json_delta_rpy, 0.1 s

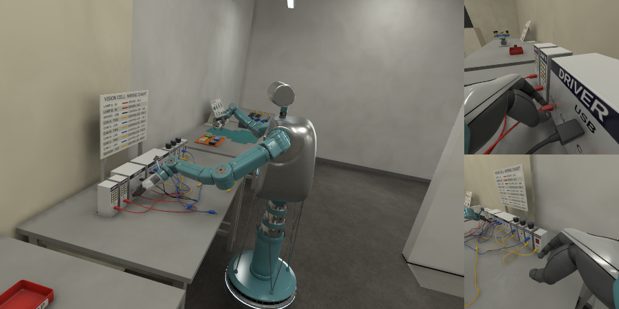R 516 -402 233, -23 63 -74, 94 35 1, 16, tips 15 25 125, 15 69 125, 6 43 74. L 666 435 47, 64 2 -77, 3 -100 0, 5, tips 14 -34 124, 16 -63 125, 7 -45 63. Base. Camera 49 1510 694, 16 -94 -31, -97 -22 14

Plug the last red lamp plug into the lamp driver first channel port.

{"right": {"grip": 0.17}, "left": {"grip": 0.13, "thumb": {"thumb_x": 1.0, "thumb_y": -0.7, "thumb_z": 0.0}, "index": {"index_x": 1.0, "index_y": 1.0, "index_z": 0.0}, "middle": {"middle_x": 0.0, "middle_y": 1.0, "middle_z": 1.3}}}
